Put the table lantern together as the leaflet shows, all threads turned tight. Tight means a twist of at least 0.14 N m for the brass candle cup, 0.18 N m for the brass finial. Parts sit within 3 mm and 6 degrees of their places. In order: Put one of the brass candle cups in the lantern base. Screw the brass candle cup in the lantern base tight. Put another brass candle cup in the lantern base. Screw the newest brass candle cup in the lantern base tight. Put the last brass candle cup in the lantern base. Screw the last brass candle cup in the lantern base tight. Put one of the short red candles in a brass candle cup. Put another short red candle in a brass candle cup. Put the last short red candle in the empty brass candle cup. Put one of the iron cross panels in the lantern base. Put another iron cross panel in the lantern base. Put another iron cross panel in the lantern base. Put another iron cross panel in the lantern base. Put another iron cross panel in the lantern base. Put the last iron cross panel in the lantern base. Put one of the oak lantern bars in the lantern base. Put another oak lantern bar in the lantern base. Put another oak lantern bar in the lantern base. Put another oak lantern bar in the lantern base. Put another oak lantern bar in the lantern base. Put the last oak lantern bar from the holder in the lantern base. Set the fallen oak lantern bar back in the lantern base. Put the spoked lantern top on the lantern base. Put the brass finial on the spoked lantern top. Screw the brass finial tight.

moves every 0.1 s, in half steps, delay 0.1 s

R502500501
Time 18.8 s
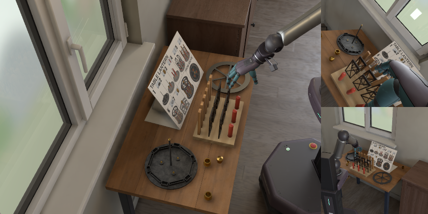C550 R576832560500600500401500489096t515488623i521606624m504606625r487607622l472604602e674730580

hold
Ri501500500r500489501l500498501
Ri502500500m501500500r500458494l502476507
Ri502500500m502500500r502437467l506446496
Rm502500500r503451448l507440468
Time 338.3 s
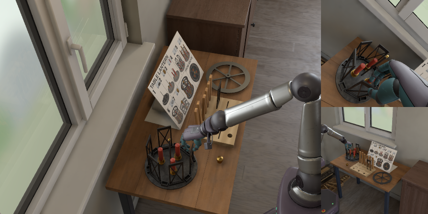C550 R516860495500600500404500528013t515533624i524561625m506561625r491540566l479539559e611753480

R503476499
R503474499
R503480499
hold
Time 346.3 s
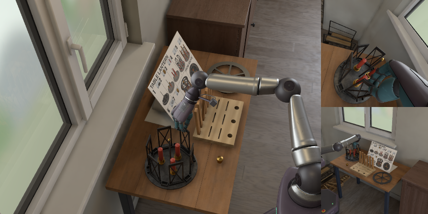C550 R509855518500600500428500431000t516538624i524553625m506552626r490542556l478542551e612801520

hold
hold
R501500496500496500500
R502504494500494500500
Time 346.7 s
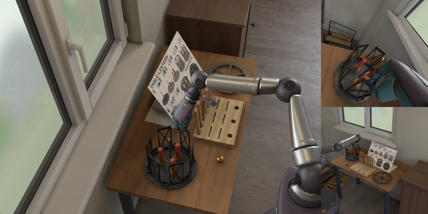C550 R509855519500600500428500431000t516538624i524553625m506552626r490542556l478542551e612801520

R500508494502492501500
R500508494502492501500t500513495i498494498m500491495r500501500
R500508494502492501500
R502506494502492501500
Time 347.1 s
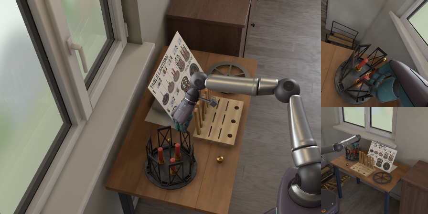C550 R509857518500600501431500428000t516538624i524554625m506552625r490542556l478542551e611802520

R502504494
hold
hold
hold
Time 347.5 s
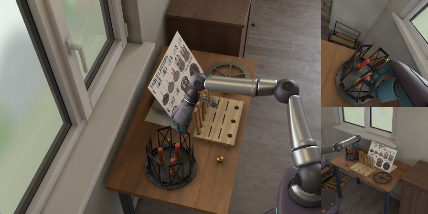C550 R509858517499600501433500425000t516537624i523553625m508552625r490543556l478542551e611802520

hold
R501498496
R501498496499498502500
hold
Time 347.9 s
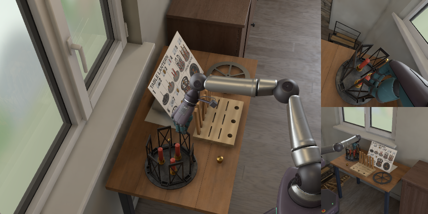C550 R509858517499600501433500425000t516537624i523553625m508552625r490543556l478542551e611802520

R501498496
R501500496i499495498
R501504496
R501510496
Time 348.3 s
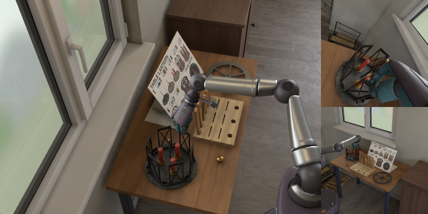C550 R509858517499600501434500425000t516537624i523553625m508552625r490543556l478542551e611803520

R501508498
hold
hold
R503498497501498498500
R503492497
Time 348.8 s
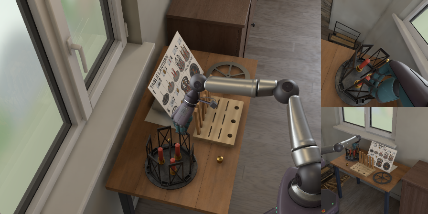C550 R508859517498600501434499425000t515537624i523553625m508552625r490543556l478542551e611803521

R503490497
hold
hold
R501496498
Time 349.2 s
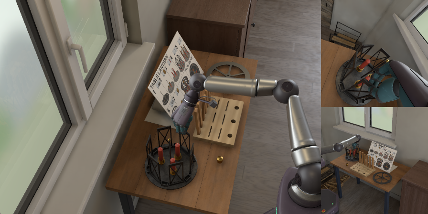C550 R509858517499600501435500424000t516537624i523553625m508552625r490543556l478542551e610803520

Ri500496499
hold
hold
hold
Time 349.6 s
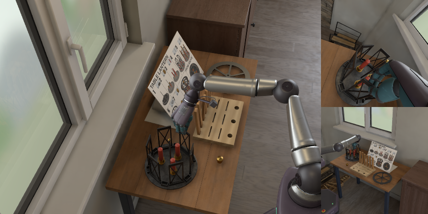C550 R509858517499600501435500424000t516537624i524554625m508552625r490543556l478542551e610802520

R503498499
R503500499
hold
R503500499
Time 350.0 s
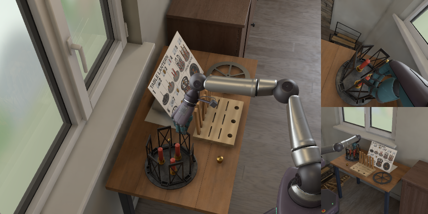C550 R509858517499600501435500424000t516537624i524554625m508552625r490543556l478542551e610803520

R503500499
R503504499
R503508499
R503508499
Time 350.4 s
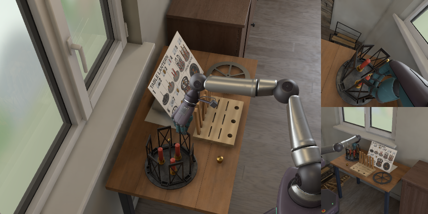C550 R509859517499600501435500424000t516537624i524554625m508552625r490543556l478542551e611803520

hold
hold
hold
R500496500
R501488498
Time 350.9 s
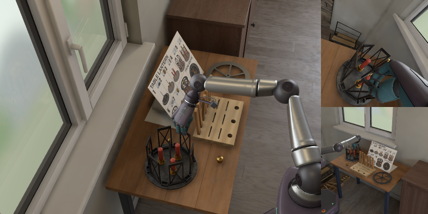C550 R509859517499600501435500424000t516537624i524554625m508552625r490543556l478542551e611803520

R501488498
hold
R503494499t500514496m498491495
hold
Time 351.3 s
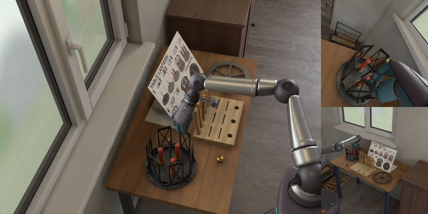C550 R509858517499600501435500424000t516537624i524554625m508552625r490543556l478542551e611802520

hold
hold
R503498497
R503500497500498500500
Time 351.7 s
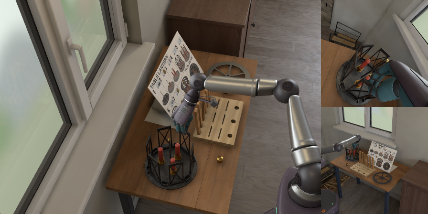C550 R509858517499600501435500424000t516538624i524554626m508552625r490543556l478542551e611802520

hold
R501500496
R501500496500498500500
R503504497
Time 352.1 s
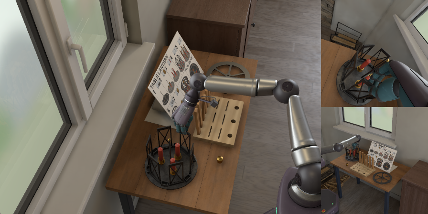C550 R509858517499600501435500424000t516538624i524554626m508552625r490543556l478542551e611803520

R503508497
R503508497
hold
hold
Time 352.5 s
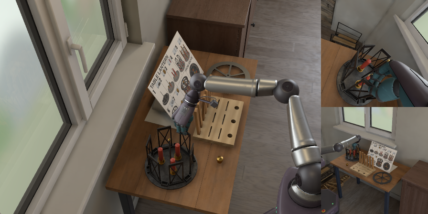C550 R509859517499600501436500423000t516537624i524554626m507552625r490543556l478542551e611803520

R501498498
R503492499
R503490499
hold
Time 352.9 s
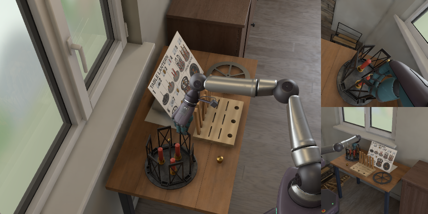C550 R509858517499600501436500423000t516537625i524554626m507552625r490543556l478542551e611803520

R501494496
hold
hold
R501498498
R502498501
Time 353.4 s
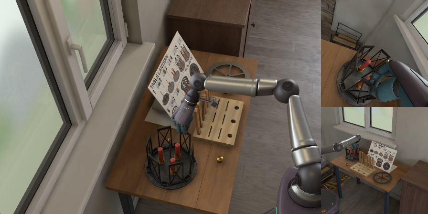C550 R509858517499600501436500423000t516537625i524554626m507552625r490543556l478542551e611802520

R502500501500498500500
hold
R503500499t501514495m498492496
R503500499502498501500
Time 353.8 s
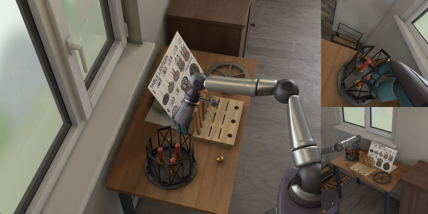C550 R510858517499600501437500423000t516537625i524554626m507552625r490543556l478542551e610803520

R503504499
R501508498
R501508498
Re499512504
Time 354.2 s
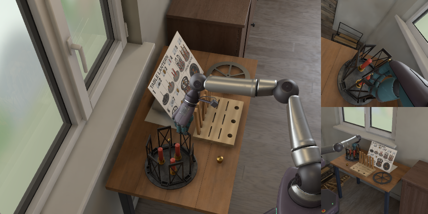C550 R510859517499600501437500422000t516538624i524554626m506552625r490543556l478542551e611803520

hold
hold
hold
R502504501m499493497
R500510504
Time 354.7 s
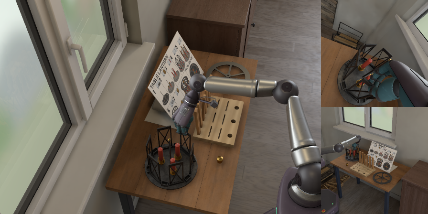C550 R510860517499600501437500422000t516538624i524554626m506552625r490543556l478542551e611804521

R502512505
R501510503
R502506501
hold
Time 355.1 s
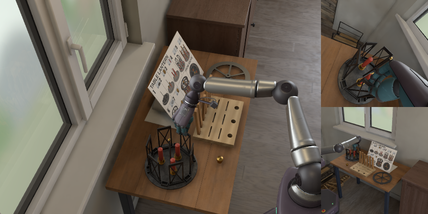C550 R510862518499600501437500422000t516538624i524554626m506552625r490543556l478542551e610805521

hold
hold
R503498499
hold
R501496498
hold
Rt500514495i498495498
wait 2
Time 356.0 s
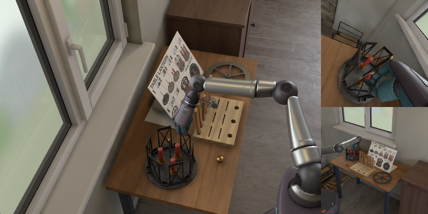C550 R510862518499600501437500422000t516538624i524554626m506552625r490543556l478542551e610806521

R503498499t500507498i500497499m500496498
Rt501500500i501500500m500499500
Rt500498500i500502500m500502500
Rt500496500i500504500m500504500
Rt500495500i500507500m500509500r500499502l500499501
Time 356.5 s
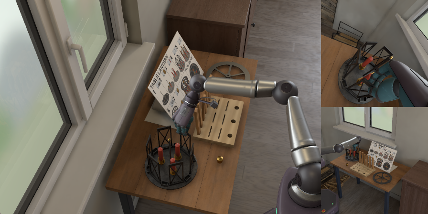C550 R510862519499600501437500422004t516535625i524556626m506553626r490543556l478542551e610805521

Rt499497500i500505500m500507500r500500504l500499504
Rt499500500r500498506l500499503
Rr500499503l501499505
Rr500500502l500500503
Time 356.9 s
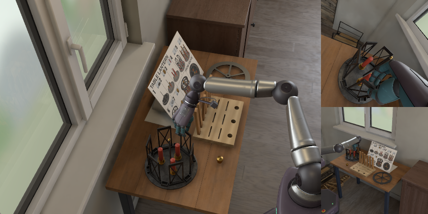C550 R510862519499600501437500422014t515532625i524561626m506561626r490541561l478540554e610805521

Ri500499500r500500502l500500503
hold
R501496496r500500502
R501494496r500500502l501500501
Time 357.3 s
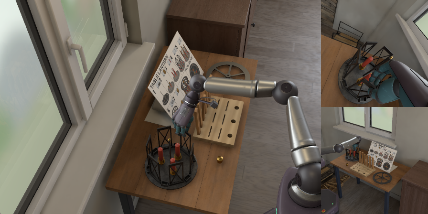C550 R510862519499600501437500422013t515533625i524560626m506561626r490541563l478540558e610805521

R501490498
R501490498r500499501l500499501
R501488498r500499501l500499501
R501486498
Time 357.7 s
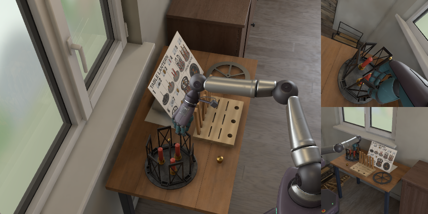C550 R510861518499600501437500422013t515533625i524560626m506561626r490541565l478539559e610805521

R501482498
R501478498
R501474498
R503476499
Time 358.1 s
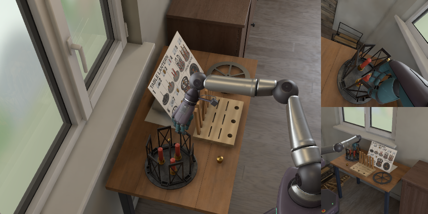C550 R510858518499600501437500422013t515533625i524560626m506561626r490540566l479539560e610804521

hold
hold
hold
hold
R510490491t500496500i500504500m500503500
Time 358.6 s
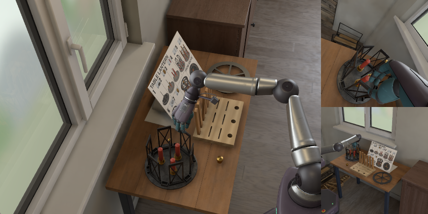C550 R510856519499600501437500422013t515533625i524560626m506561626r490540566l479539560e610802520

R522480483
R546468468
R566464456
R565472458e568476496
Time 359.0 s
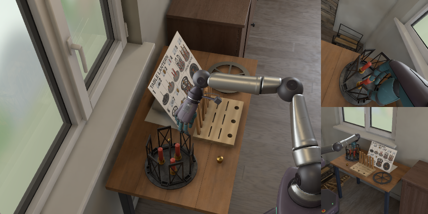C550 R514852515499600502437500422020t515529625i524564626m506564626r490540566l479539560e614800520

R549486467e550488498
R524496481498500499500
R510500491
hold
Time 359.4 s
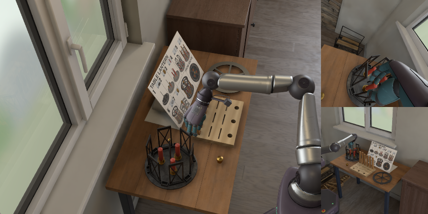C550 R522850510499600501437500422020t515529625i524564626m506564626r490540566l479539560e624796519

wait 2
Rt500499500i499502500m500500499
Rt500491501i499512502m500492493
Rt500476502i498526502m499481476
Rt500467500i495534499m500483463
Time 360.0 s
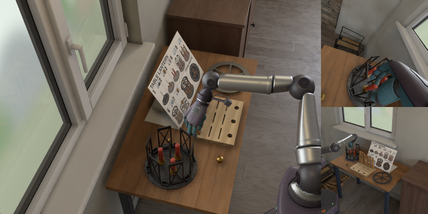C550 R522850510499600501437500422027t515524626i523572627m506558620r490540566l479539560e624796519

Rt500469497i492528496m500492463
Ri494515496m501497478
hold
Rm501499494
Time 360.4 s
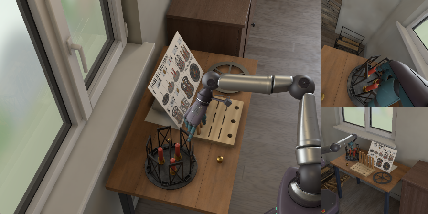C550 R522850510499600501437500422070t515489624i516605624m506544579r490540566l479539560e624796519

hold
R503492499t500516501i499489501m500501497
R503482499
R503474510498512499500t501513500i500487500
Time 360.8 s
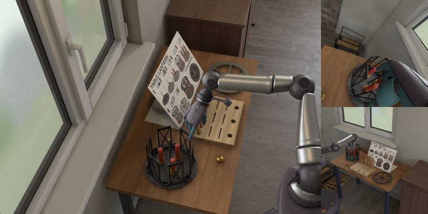C550 R522849510499600501437500422059t515497625i515598625m506544574r490540566l479539560e624796519

R505472526495530496500t500511500i500487500
R508476552489554494500t500514500i500486500
R513486578484580492500t500514500i500486500
R517492596479598494500t500511500i500487500
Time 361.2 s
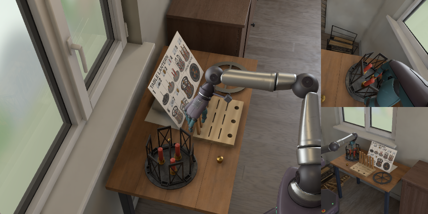C550 R523845516502600497422499437034t515514624i515581625m506544574r490540566l479539560e626793518

R520498606476606495500t500499500i500499500e552466477
R520506606477608500500t500503499i500495499m500500499r500500499l500500499e545468477
R519522601478604502500t500502500i500496500m500500501r499500500l501500500
R519534586481588504500i500496500m500500501
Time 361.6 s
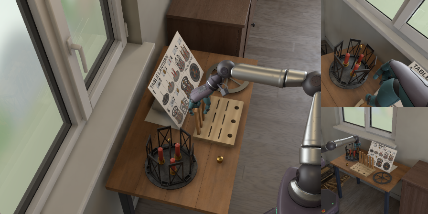C550 R526845534497598482400497496024t515520624i515573625m506544574r490540565l478539559e635787514

R514540559487562506500t500503501i500498501r500500501
R509534533494536504500t500505499i500496499m500500499r501500500
Rt500502500i500499500m500500499
R502508501500506500500m500500501
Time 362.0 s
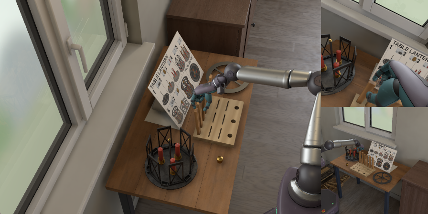C550 R528852544487596477405495532017t515524624i515569625m506544574r490540566l479539560e638784511

Rm500500501
hold
Rr499500500
R501498498
hold
R494498500
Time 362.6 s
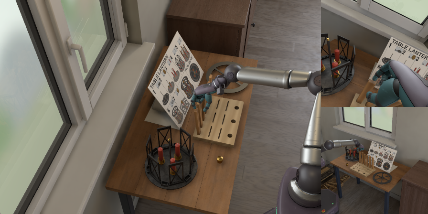C550 R528852544487596477406496534018t515524625i515570625m506543575r490540566l479539560e638783511

R484498503500502500500
R479498505
R479498505
R487498501
